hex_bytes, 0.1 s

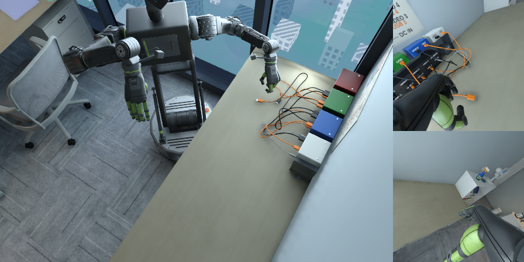R -271 1000 612, 0 100 0, 10 0 -100, 96, tips 15 -12 123, 21 106 124, 4 106 125, -13 107 122, -28 104 102. L 248 1446 959, -24 97 -8, -37 -1 93, 17, tips 17 -24 106, 17 -69 108, 6 -44 74, -10 -40 66, -22 -39 59. Base. Camera 1526, -7 89 44, 100 8 0

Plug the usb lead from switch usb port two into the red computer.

8008008008008008000008008008008008008008008008008008008008008008008057B084679188694CD1A800800800800800800800800800800800800800800800800800800
